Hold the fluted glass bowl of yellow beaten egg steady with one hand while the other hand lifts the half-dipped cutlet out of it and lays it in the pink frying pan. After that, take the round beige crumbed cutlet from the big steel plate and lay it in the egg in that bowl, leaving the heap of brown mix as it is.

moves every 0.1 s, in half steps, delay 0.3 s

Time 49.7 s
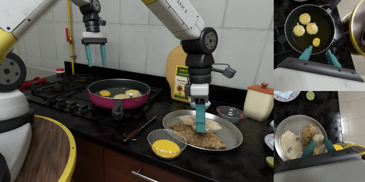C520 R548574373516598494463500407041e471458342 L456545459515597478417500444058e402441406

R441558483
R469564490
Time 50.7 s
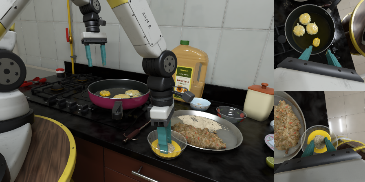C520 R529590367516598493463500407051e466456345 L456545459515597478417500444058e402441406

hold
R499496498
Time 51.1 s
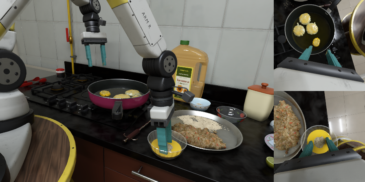C520 R529590367516598493463500407051e466456345 L456545459515597478417500444058e402441406

R497484497
R497472499
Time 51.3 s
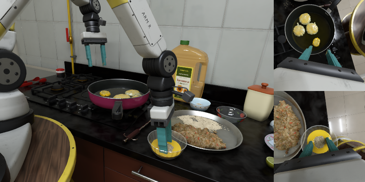C520 R529589367516598494463500407051e466456344 L456545459515597478417500444058e402441406

R496460499
R492440494
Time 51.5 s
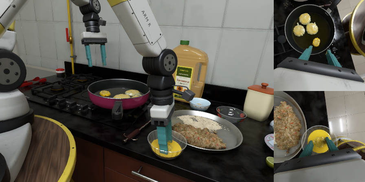C520 R529588367516599494463500407057e465455343 L456545459515597478417500444058e402441406

R489424487
R486418473
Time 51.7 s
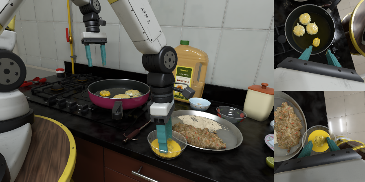C520 R528584367516598494463500407057e463453342 L456545459515597478417500444058e402441406

R486420456
R486424443
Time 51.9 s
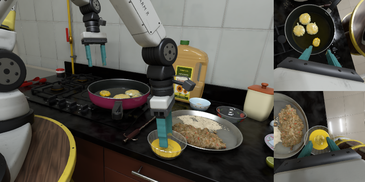C520 R527576366516598494463501407057e459449337 L456545459515597478417500444058e402441406

R486428437
R487434441
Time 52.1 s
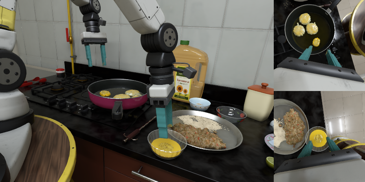C520 R526569363516598494463501407057e455445330 L456545459515597478417500444058e402441406

R489442446
R492458460
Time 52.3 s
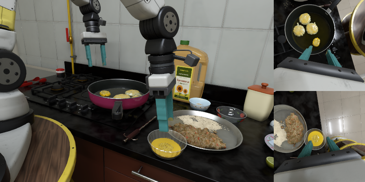C520 R525559355516598494463501407057e451442322 L456545459515597478417500444058e402441406

R492472473
R495486487498500501500
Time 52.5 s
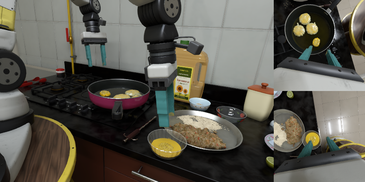C520 R524552350516598494463501407057e448439315 L456545459515597478417500444058e402441406

R498496494
hold
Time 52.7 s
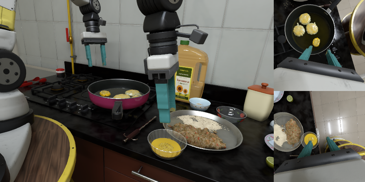C520 R523550347516599494463501407057e446439311 L456545458515597478417500444058e402441406

hold
hold
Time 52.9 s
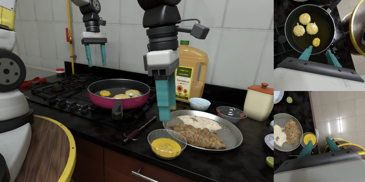C520 R523549346516599494463500407057e446439311 L456545459515597478417500444058e402441406

hold
hold
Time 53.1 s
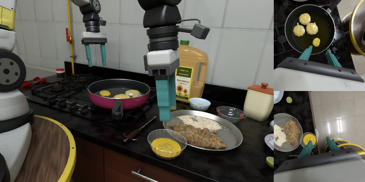C520 R523549346516599494463500407057e446439311 L456545459515597478417500444058e402441406

hold
hold
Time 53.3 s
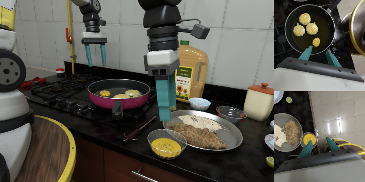C520 R523549346516599494463500407057e446439311 L456545459515597479417500444058e402441406

hold
hold
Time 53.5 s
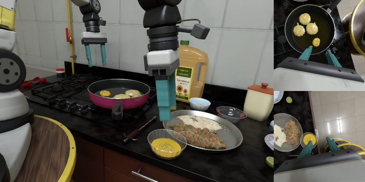C520 R523549346516599493463500407057e446439311 L456545459515597479417500444058e402441406

hold
hold
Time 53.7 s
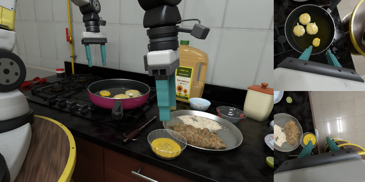C520 R523549346516599494463500407057e446439311 L456545459515597479417500444058e402441406

hold
hold
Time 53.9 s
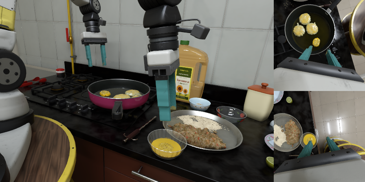C520 R523549346516599494463500407057e446439311 L456545459515597479417500444058e402441406

hold
hold
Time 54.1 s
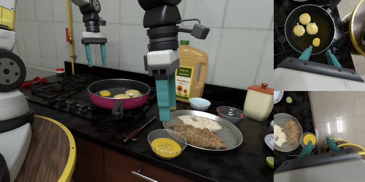C520 R523549346516599494463500407057e446439311 L456545459515597479417500444058e402441406

hold
hold
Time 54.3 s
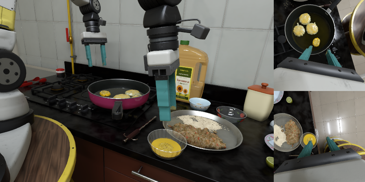C520 R523549346516599494463500407057e446439311 L456545459515597479417500444058e402441406

hold
hold
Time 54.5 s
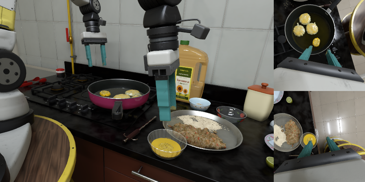C520 R523549346516599494463500407057e446439311 L456545459515597479417500444058e402441406

hold
hold
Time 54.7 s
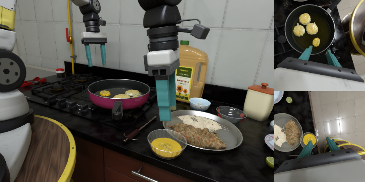C520 R523549346516599494463500407057e446439311 L456545459515597479417500444058e402441406

hold
hold
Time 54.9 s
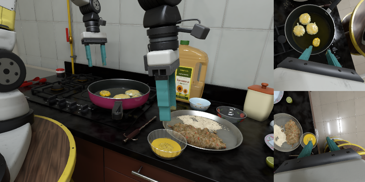C520 R523549346516599494463500407057e446439311 L456545459515597479417500444058e402441406

hold
hold
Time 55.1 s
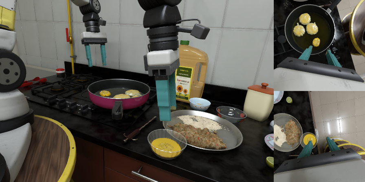C520 R523549346516599494463500407057e446439311 L456545459515597479417500444058e402441406

hold
hold
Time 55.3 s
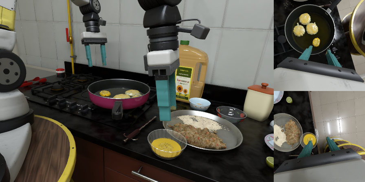C520 R523549346516599494463500407057e446439311 L456545459515597479417500444058e402441406

hold
hold
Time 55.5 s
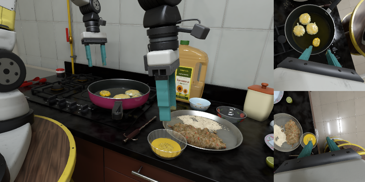C520 R523549346516599494463500407057e446439311 L456545459515597479417500444058e402441406

hold
hold
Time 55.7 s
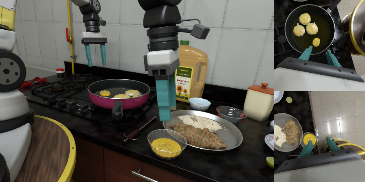C520 R523549346516599494463500407057e446439311 L456545459515597479417500444058e402441406

done
